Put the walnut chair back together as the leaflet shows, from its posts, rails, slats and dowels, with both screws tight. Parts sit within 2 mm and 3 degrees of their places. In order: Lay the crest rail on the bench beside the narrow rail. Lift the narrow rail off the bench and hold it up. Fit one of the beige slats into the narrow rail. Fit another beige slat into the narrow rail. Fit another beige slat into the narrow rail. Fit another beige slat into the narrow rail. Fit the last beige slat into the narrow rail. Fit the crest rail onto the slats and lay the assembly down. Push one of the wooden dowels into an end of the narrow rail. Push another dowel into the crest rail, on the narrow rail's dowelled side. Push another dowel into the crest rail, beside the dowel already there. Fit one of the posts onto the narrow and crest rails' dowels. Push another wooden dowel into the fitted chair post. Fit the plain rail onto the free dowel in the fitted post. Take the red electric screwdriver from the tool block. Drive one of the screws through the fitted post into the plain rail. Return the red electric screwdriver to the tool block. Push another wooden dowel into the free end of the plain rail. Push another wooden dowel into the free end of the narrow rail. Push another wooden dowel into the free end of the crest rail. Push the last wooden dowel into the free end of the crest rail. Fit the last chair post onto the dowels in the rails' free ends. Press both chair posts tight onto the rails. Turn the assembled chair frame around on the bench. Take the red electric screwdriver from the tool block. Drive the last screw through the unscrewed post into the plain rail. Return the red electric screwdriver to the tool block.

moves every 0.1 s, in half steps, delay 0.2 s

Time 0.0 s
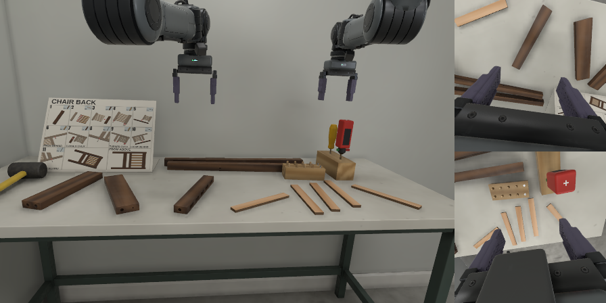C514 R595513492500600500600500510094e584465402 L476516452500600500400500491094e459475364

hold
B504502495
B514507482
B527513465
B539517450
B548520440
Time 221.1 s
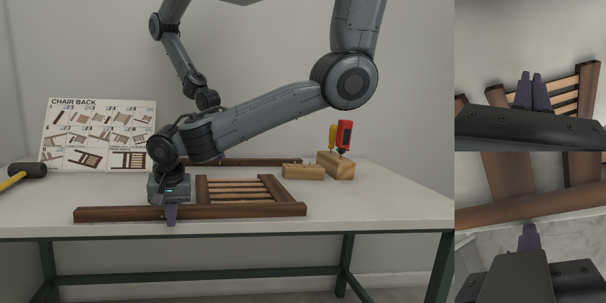C514 R468586401497597526599500513000e552497379 L493570490521598504596480480006e437451528

L390510489456476519500
L397508488458476518500
L414504489465480514500
L437502494475486511500
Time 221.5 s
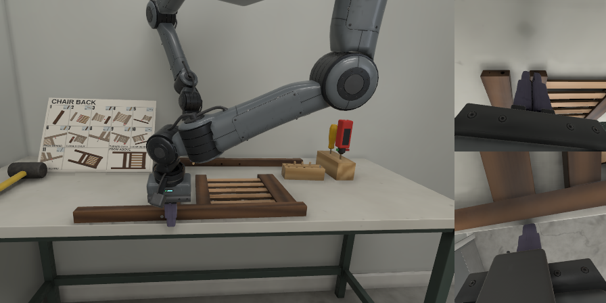C514 R468586401497597526599500513000e552497379 L469572488509596474600492503006e434440532

L466502497487494506500
L490502501494498502500
hold
hold
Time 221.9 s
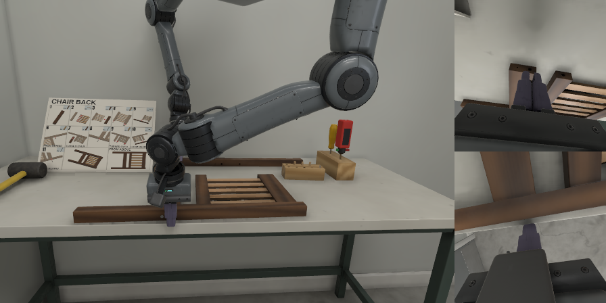C514 R468586401497597526599500513000e552497379 L457572486505591460599500513006e433438532

R498500504 L500518500
R499500508 L501536502499502498500
R501500510 L503544500e515540493
R501500510 L503548503497500500500
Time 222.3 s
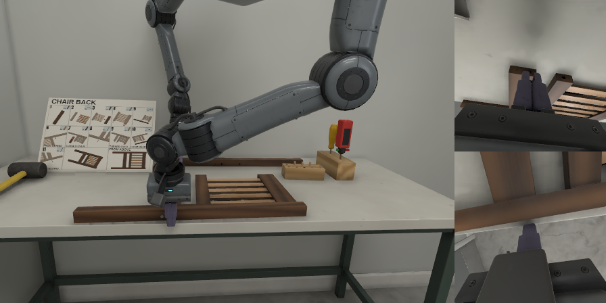C514 R468586401497597526599500513000e552497379 L457575486505591459599500513006e433439532

L501544504
R498500501 L498534501
L500518497
L501506492
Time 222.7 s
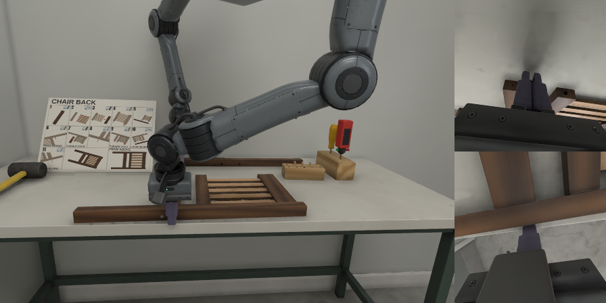C514 R468586403497597526599500513000e552497379 L457585487505590457599500512006e436448530

L499502490
L501502489
R500500503 L501502489
R500500506 L501502486
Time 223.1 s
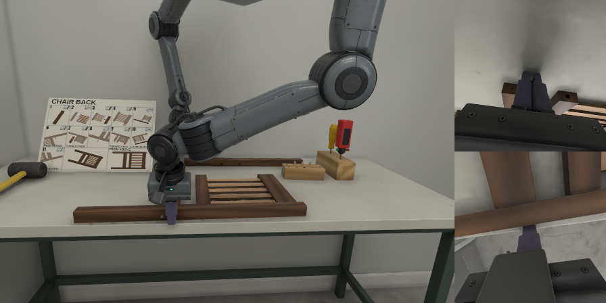C514 R468586403497597526599500513000e552497379 L458586486505590458599500512006e437450529

R500500503 L503502482
R500498506 L503504485
L503504485
hold
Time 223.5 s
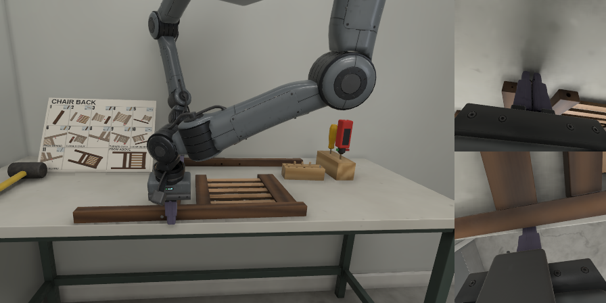C514 R467586404497597525599500513000e551497379 L458586485505591458599500512006e437450529

hold
R501500510 L503504476
R499498514 L504504470
R500498516 L505504472
hold
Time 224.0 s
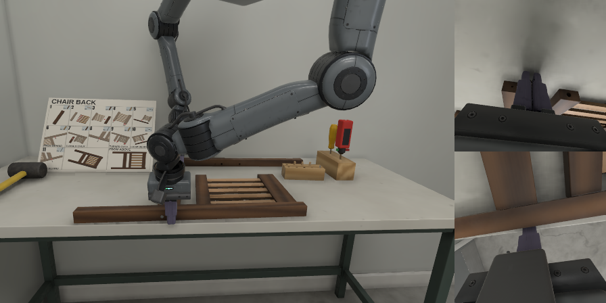C514 R468586404497597525599500513000e551497379 L458586484505591459599500512006e436451528

hold
R499498514 L503504476
R499498508 L503504479
R501500502 L503504485
R502500493 L501502489
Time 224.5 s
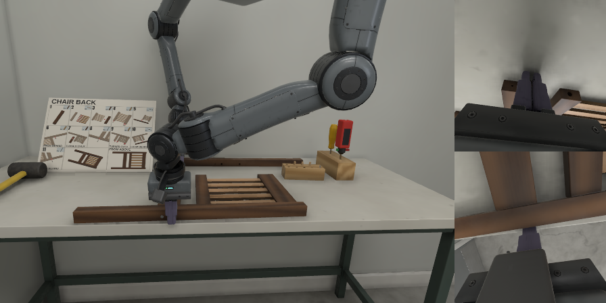C514 R468586404497597524599500513000e551497378 L458586484505591460599500512006e436451528

R507500486 L502502493496500498514
R524500488 L502502499
R546502495
R568502505
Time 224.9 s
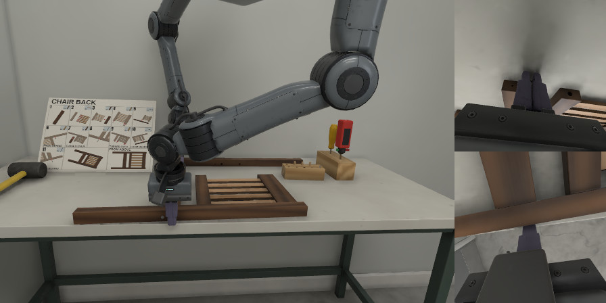C514 R469586402497597525599500513000e552497378 L458586483506590458599500512006e436451528

R577500510
R566500509e561492503
R545500506 L501496502
R521500503 L501476507
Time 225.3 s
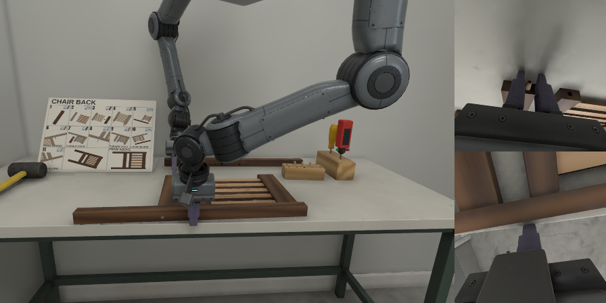C514 R483586403497597525599500513000e565497378 L458586483506590457599500512020e436451528

L510458515504502499508
L541462520520510493500
L579476519534518487500
L601486516540522482500
